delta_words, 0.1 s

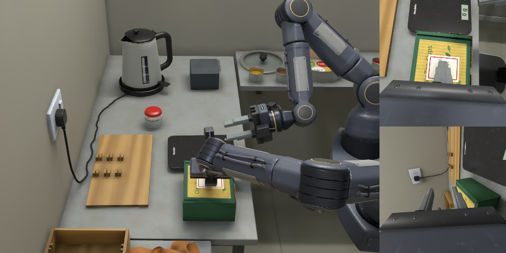R 123 890 1216, -97 22 -7, 22 97 0, 40. L 62 960 1090, 0 82 58, 100 1 -1, 0. Base. Camera 1046, 0 58 81, 100 -1 0

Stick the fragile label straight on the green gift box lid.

R left 1 near 1 tipaway 0 L right 9 up 5 tipaway 0 open 1 B500500500
